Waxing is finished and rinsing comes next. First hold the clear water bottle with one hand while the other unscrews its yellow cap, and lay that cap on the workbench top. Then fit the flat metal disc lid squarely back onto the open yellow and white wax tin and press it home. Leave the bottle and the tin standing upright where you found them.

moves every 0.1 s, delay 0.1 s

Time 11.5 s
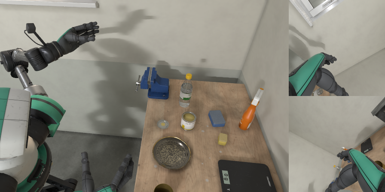C542 R475625328504487599600505496096t515488623i521606624m504606625r487607622l472604602e416699243 L452588436599485508509500400096t515512623i521394624m504394625r487393622l472396602e352632458

hold
R499496500e498495498 L499497500
R498489500e494484495 L497490500e502491505
R497479500500500499500e490472493 L496480500500500499500e502481507
R497473500e489466494 L496474501e502473506
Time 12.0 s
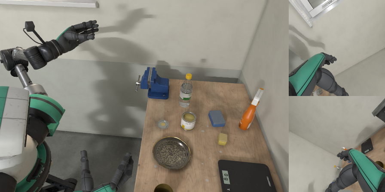C542 R475620328504487599600505496096t515488623i521606624m504606625r487607622l472604602e415694241 L452584436598485508509500400096t515512623i521394624m504394625r487393622l472396602e353628459

R498471500e491465496 L498472501e501469504
R500474500e492468497 L500474500e501470503
R501478500e492472498 L502478500e500472503
R502480500e492474499 L502479500e500473503
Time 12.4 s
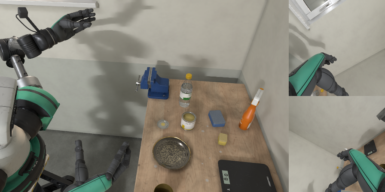C542 R474610328504486599600504496096t515488623i521606624m504606625r487607622l472604602e412683240 L451575437598484509509500400096t515512623i521394624m504394625r487393622l472396602e353619460

R502480499e491474499 L502480500e500472503
R501481500e490474498 L502481499e501472503
R501487500e488476498 L502486499500500501500e501474504
R502494500e492485498 L503493499e503484504
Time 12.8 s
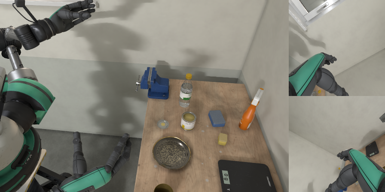C542 R474602328504486599600504496096t515488623i521606624m504606625r487607622l472604602e408670239 L452566436598485509509500400096t515512623i521394624m504394625r487393622l472396602e353605462

R502500499500500501500
R502502500
hold
R500498500
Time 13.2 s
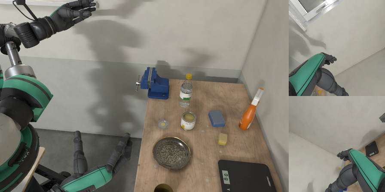C542 R475602328504486599600505496096t515488623i521606624m504606625r487607622l472604602e407669239 L453566436599485508509500400096t515512623i521394624m504394625r487393622l472396602e354604462

hold
Rm500499500
Ri498500500m500488501r500494501l500499500
Ri496500500m500457488r500467498l502482507
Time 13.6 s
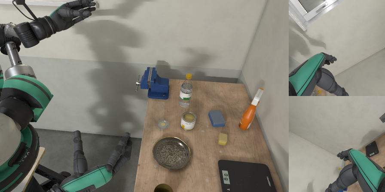C542 R475602328504486599600505496096t515488623i521606624m504603626r487606622l472604602e407669239 L452566436599485508509500400096t515512623i521394624m504394625r487393622l472396602e354604462

Ri495500500m501442464r502438474l505451500
Rm502456454r502444453l507437475
Ri498500500m502480465r503469452l505456455
Rm501495485l503484458
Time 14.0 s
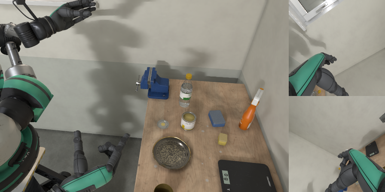C542 R475602328504486599600505496072t515488623i516604624m506545582r490540579l478539582e407669239 L452566436599485508509500400096t515512623i521394624m504394625r487393622l472396602e354604462

Rm501498493l500499479
Rm500499495l501500496
Rr501500498l501500498
R499499501501500501500m500500499
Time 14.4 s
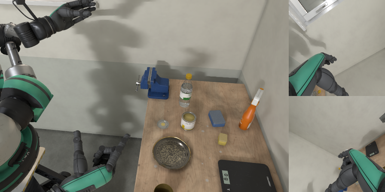C542 R475602328504487599600505496072t515488623i516605624m506543574r490540570l479538562e407669239 L452566436599485508509500400096t515512623i521394624m504394625r487393622l472396602e354604462

R498497503504498503500r500500498
R496495505508496505500r500500498e501500500
R495493506511494508500e501499500
R494491508514492510500r500500498e501499500
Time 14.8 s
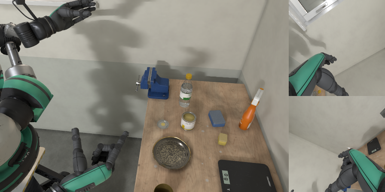C542 R474600329501478597599512502072t515488623i516605624m506543574r490540568l479539560e407669239 L452566436599485508509500400096t515512623i521394624m504394625r487393622l472396602e354604462

R493489509518490513500e502500502
R492489509521488517500r500501499e502500502
R492488509523486520500e503500502
R492487509525484523500e504500502
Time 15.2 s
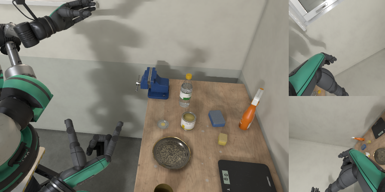C542 R470595333494451587592531523072t515488623i516605624m506543574r490540566l479539560e408669240 L452566436599485508509500400096t515512623i521394624m504394625r487393622l472396602e354604462

R493486508528482525500e504500502
R494486506530480529500e504500503
R496488505531478532500e505501503
R499490504532476535500e505501504
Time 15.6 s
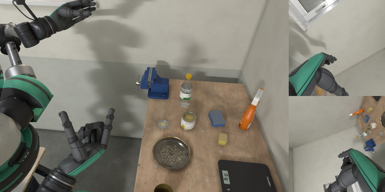C542 R468588334501420559565546561072t515488623i516605624m506543574r490540566l479539560e410668241 L452566436599485508509500400096t515512623i521394624m504394625r487393622l472396602e354604462

R503493503534474538500
R506495502535472540500
R508500502535471542500
R511504503536469543500
